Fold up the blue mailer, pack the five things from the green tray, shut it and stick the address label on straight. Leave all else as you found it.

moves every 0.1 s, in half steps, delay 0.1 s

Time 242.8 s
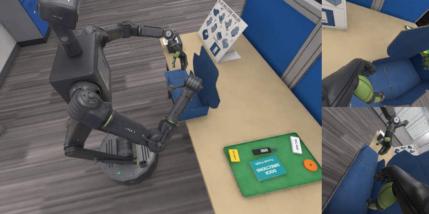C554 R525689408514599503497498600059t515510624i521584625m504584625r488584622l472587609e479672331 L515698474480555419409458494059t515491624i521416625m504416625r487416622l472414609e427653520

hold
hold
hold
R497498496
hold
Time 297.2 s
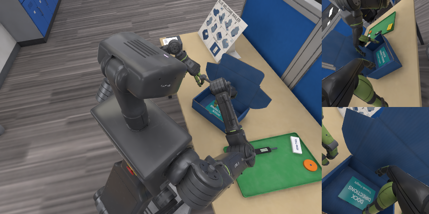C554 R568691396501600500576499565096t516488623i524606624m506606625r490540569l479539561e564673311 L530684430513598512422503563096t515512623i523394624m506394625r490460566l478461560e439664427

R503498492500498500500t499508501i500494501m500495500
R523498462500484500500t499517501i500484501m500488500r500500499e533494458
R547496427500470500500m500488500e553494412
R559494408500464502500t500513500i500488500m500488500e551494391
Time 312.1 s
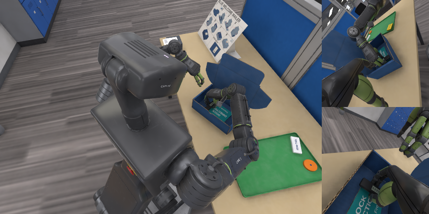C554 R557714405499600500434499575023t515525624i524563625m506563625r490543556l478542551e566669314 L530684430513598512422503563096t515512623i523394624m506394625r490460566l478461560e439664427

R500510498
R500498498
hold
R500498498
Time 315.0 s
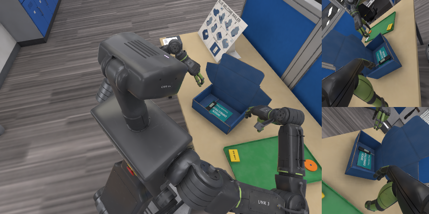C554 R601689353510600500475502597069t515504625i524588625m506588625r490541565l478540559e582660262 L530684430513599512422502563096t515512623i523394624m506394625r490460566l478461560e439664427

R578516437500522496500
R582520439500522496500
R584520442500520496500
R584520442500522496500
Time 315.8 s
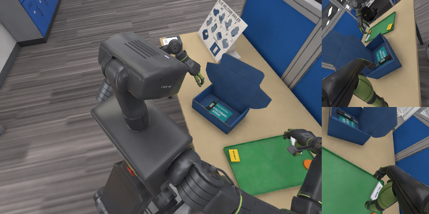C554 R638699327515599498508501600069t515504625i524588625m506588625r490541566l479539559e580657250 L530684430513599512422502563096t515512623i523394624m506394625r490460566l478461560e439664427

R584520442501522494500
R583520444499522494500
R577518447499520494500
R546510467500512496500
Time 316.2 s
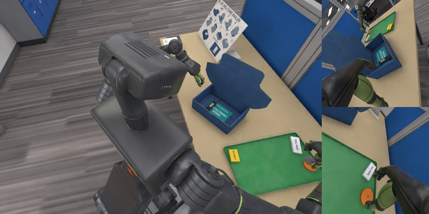C554 R657704314518598495524500597069t515504625i524588625m506588625r490541566l479539559e581657253 L530684430513599512422502563096t515512623i523394624m506394625r490460566l478461560e439664427

hold
hold
R496496502
hold
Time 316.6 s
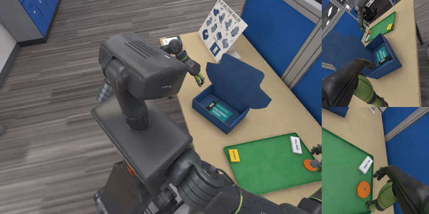C554 R659704313518598495525500597069t515504625i524588625m506588625r490541566l479539559e582657254 L530684430513599512422502563096t515512623i523394624m506394625r490460566l478461560e439664427

hold
L498500502
R496496503
L496498502
hold
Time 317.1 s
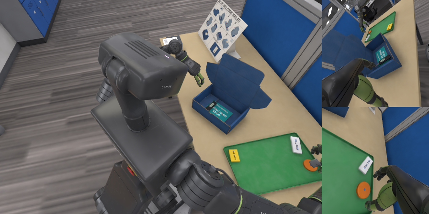C554 R658704313518598495525500597069t515504625i524588625m506588625r490541566l479539559e582657254 L530684430513599512422502563096t515512623i523394624m506394625r490460566l478461560e439664427

R498498500
hold
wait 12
R497528496502500498500
R495556489506500499500
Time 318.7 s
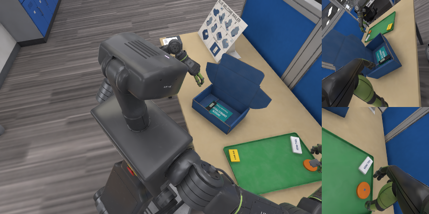C554 R659705313519598496525499597069t515504625i524588625m506589625r490541566l479539559e581658254 L530684430513599512422502563096t515512623i523394624m506394625r490460566l478461560e439663427

R495558491
R498540498
R498518500
R496504500
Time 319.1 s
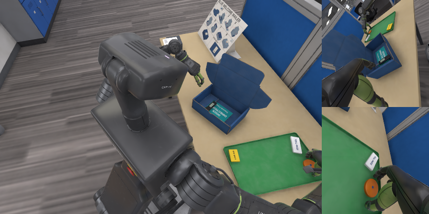C554 R658716312519598498526497597069t515504625i524588625m506589625r490541566l479539559e580662256 L530684430512599512422502563096t515512623i523394624m506394625r490460566l478461560e439663427

Rt500501500i500501500
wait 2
Rt501501500
Rt501504500i500494500m500495500
hold
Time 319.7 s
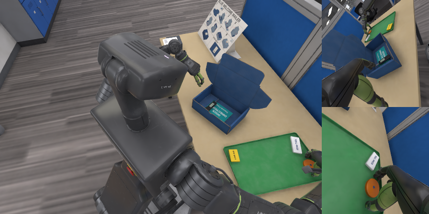C554 R658716312519598498526497597069t514504625i524589625m506588625r490541566l479539559e580662255 L530684430513599512422502563096t515512623i523394624m506394625r490460566l478461560e439664427

Rm500495500
Rt500504500i500494500m500495500
Rt500504500m500495500
Rt500505500i500495500m500495500
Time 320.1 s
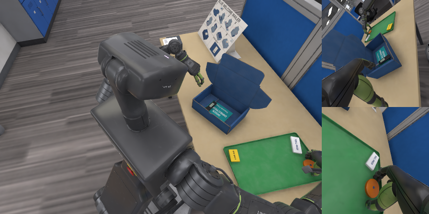C554 R658716312519598498526497597060t515507624i524583625m506582625r490541566l479539559e580662255 L530684430513599512422502563096t515512623i523394624m506394625r490460566l478461560e439664427

Rt501505500i500495500m500495500
Rt501505500i500495500m500495500
Rt501505500i500495500m500495500
Rt501500500i500495500m501500500
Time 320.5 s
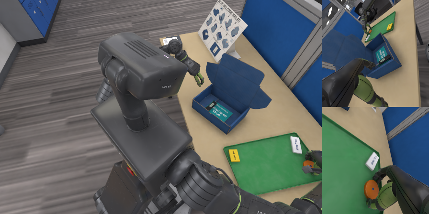C554 R658716312519598498526497597051t515511624i524578625m506576626r490541566l479539559e580662255 L530684430513599512422502563096t515512623i523394624m506394625r490460566l478461560e439664427

Ri500495500
hold
Rt500506500i500499500m500496499
Rt500512499i500497499m499494498r500500498l500500498
Rt501517498i500494499m499492498r500500497
Rl501500497
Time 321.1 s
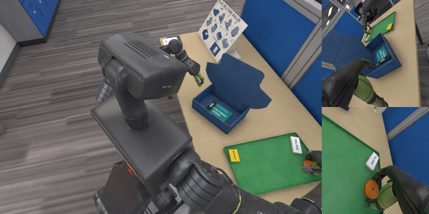C554 R658716312519598498526497597049t515512624i524577625m506576625r490541564l479539558e579662255 L530684430513599512422502563096t515512623i523394624m506394625r490460566l478461560e439664427

R498500498t501516498i499492499m500491498r500500497
R498494498r500500497l501501498
R498484500l500500498
R498468500r500500497l500500498
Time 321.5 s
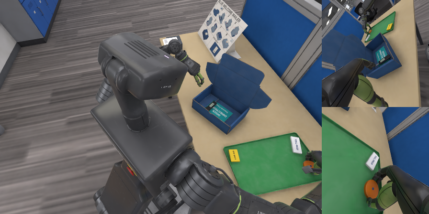C554 R658715312519598498525497597047t515513624i524577625m506574625r490541561l479540555e580661255 L530684430512599512422502563096t515512623i523394624m506394625r490460566l478461560e439664427

R496456500
R496448500m500494499r500501497l500501498
R498450498
R498468500
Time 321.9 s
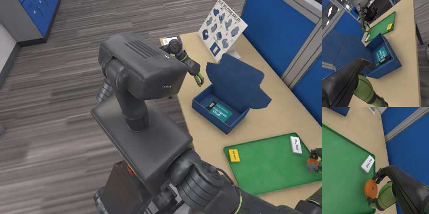C554 R658705312519598498525497597047t515513624i524577625m506574625r491541558l479540553e580658252 L530684430513599512422502563096t515512623i523394624m506394625r490460566l478461560e439663427

R498486500r499501498l500501498
hold
hold
hold
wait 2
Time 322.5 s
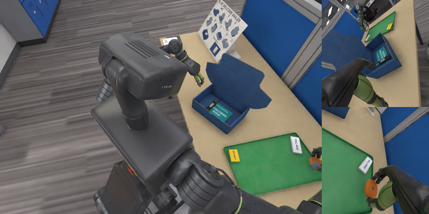C554 R658704312519598498525497597047t515513624i524577625m506574625r490542556l478541551e581657252 L530684430513599512422502563096t515512623i523394624m506394625r490460566l478461560e439663427

hold
R463488524500490500500e498496486
R428480548500480500500
R415476556500476500500
R415474556500474500500
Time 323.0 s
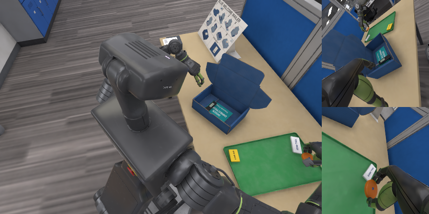C554 R647701320519598500514497599047t515513624i524577625m506574625r490542556l478541551e579657248 L530684430513599512422502563096t515512623i523394624m506394625r490460566l478461560e439664427

R417476556502474500500
R417476556502476500500
R417476556500476500500
R417476556500476502500
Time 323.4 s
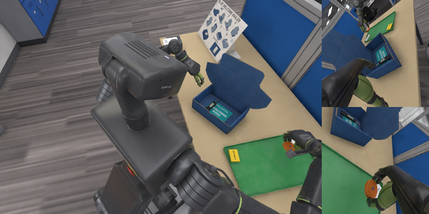C554 R629696333520598504495497600047t515513624i524577625m506574625r490542556l478541551e579658248 L530684430512599512422502563096t515512623i523394624m506394625r490460566l478461560e439664427

R417476556500474502500
R417474556500474500500
R417474554502476500500
R419476557502476502500
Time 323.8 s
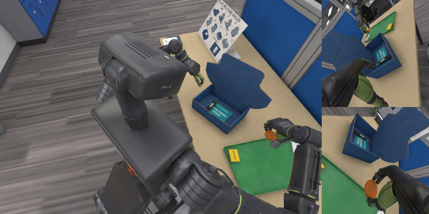C554 R611691346518598508476497597047t515513624i524577625m506574625r490542556l478541551e580660253 L530684430513599512422502563096t515512623i523394624m506394625r490460566l478461560e439664427

R422480559500476502500
R428484566500476500500
R433490573500476500500
R438496577500476500500
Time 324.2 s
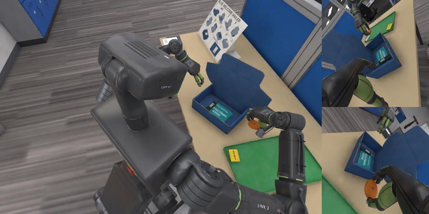C554 R595688360516598510459497591047t515513624i524577625m506574625r490542556l478541551e581663266 L530684430513599512422502563096t515512623i523394624m506394625r490460566l478461560e439664427

R442498580502474500500
R444498582502474500500
R446498582500476500500
R446504578500478500500
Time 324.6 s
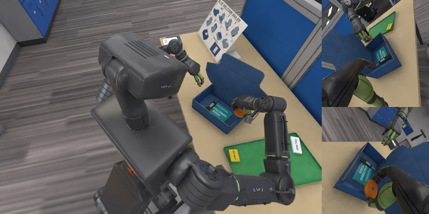C554 R583689379514598513442497581047t515513624i524577625m506574625r490542556l478541551e580664285 L530684430513599512422502563096t515512623i523394624m506394625r490460566l478461560e439664427

R459526559502482500500
R473552537502488500500
R488574515
R496582502t500514498i499491499m501494498r500501500l500501500
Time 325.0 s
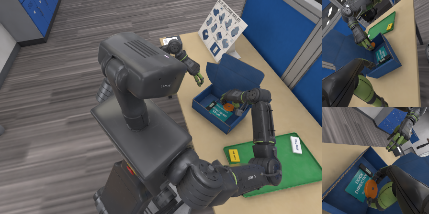C554 R576699389512598514435497576047t515513624i524577625m506574625r490542556l478541551e576668294 L529684430513599512422503563096t515512623i523394624m506394625r490460566l478461560e439664427

R498574496 L500498496
R500556496
R500530498
hold
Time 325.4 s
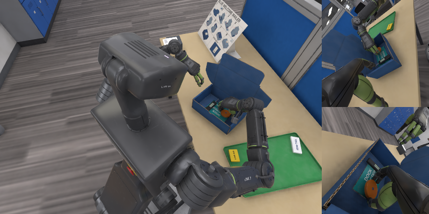C554 R576712389512598515435497576047t514513624i524577625m507574625r490543556l478542551e573673293 L529684430513599512422502563096t515512623i523394624m506394625r490460566l478461560e439664427

hold
hold
R500498496
Rt502514499i498491499
R501498494
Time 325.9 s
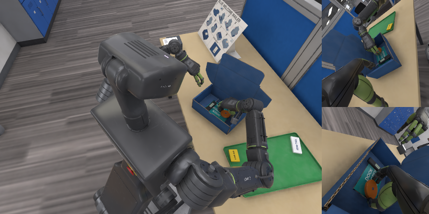C554 R576712389512598515435497576047t514513624i524577625m507574625r490543556l478542551e573673293 L529684430513599512422503563096t515512623i523394624m506394625r490460566l478461560e439664427

R501498494
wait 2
R500498498
hold
R500500498
R498504498
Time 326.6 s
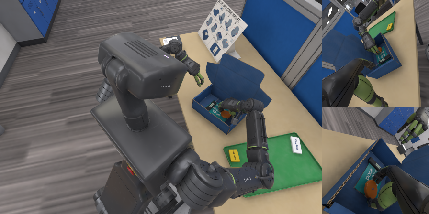C554 R577713388512598515435497576047t514513624i523577625m507574625r490543556l478542551e573673292 L530684430513599512422503563096t515512623i523394624m506394625r490460566l478461560e439664427

R498508498
R500510498
R500498498
Rt502516499i499492499m500495500
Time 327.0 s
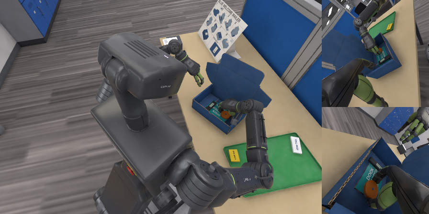C554 R576714388512598515435496576047t514512624i523576625m507574624r490543556l478542551e573673292 L529684430513599512422503563096t515512623i523394624m506394625r490460566l478461560e439664427

hold
hold
hold
hold
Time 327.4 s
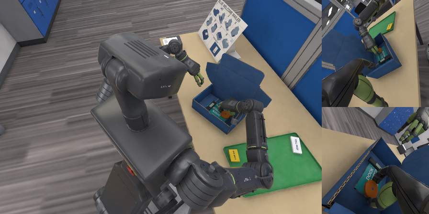C554 R576713388512598515435496576047t515514625i523576625m507575626r490543556l478542551e573673292 L530684430513599512422503563096t515512623i523394624m506394625r490460566l478461560e439664427

hold
Rt502514498m499493498
Rt501511499i499494499m500494499
Rt500504500i500498500m500498500
Rt500499500i500501500m500501500
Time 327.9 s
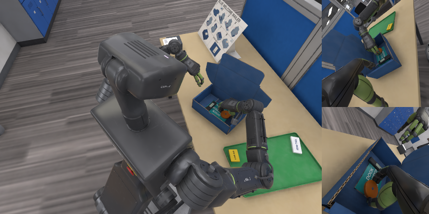C554 R576713388512598515435496576047t515513625i523577625m507574626r490543556l478542551e573673292 L529684430513599512422503563096t515512623i523394624m506394625r490460566l478461560e439664427

Rt500497500i500503500m500504500
Rt500496500i500505500m500506500
hold
Rt500499500m500505500r500500501l500500501
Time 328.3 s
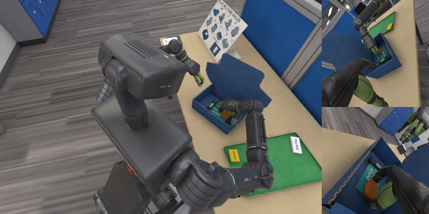C554 R577714388512598515435497576056t515509625i523581626m507580626r490543556l478542551e573673292 L530684430513599512422503563096t515512623i523394624m506394625r490460566l478461560e439664427

Rt500501500r500500503l501498503
R498492498t500502500r500499503l501497504
R500456498r500498506l500499504
R500414496t500496500i501506500m499505500r500499504l500499502
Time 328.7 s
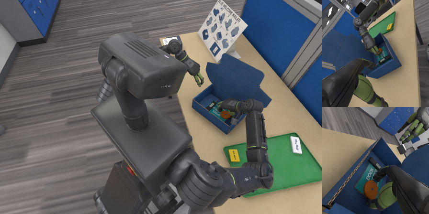C554 R576710388512598515435496576056t515510625i523582626m507583626r490541560l478540555e574672292 L530684430513599512422503563096t515512623i523394624m506394625r490460566l478461560e439664427

R501400490r500500504l500500502
R502410480498504500500r500500502
R506438450498514502500r500500502l501500502
R510468419497524506500r500500502
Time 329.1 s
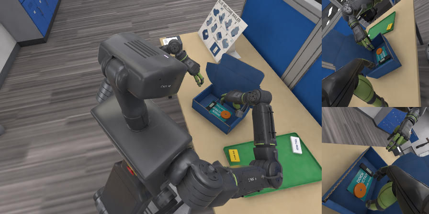C554 R577691383513598514438497579066t515506625i524588626m506587626r490541564l478540557e579666289 L529684430513599511422503563096t515512623i523394624m506394625r490460566l478461560e439664427

R514486399495530509500r500500502l500500502
R515492395495530509500r500499501l500500502
R513494395495530507500r500499501
R513494395495530507500
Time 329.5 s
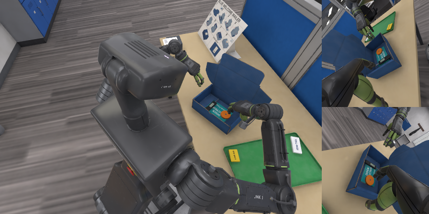C554 R580689360510599508458496591066t515506625i524588626m506587626r490540566l478539559e579666266 L530684430513599512422503563096t515512623i523394624m506394625r490460566l478461560e439664427

R508500398495530509500
R502512403495530509500
R488528412495532507500
R477544421495532507500
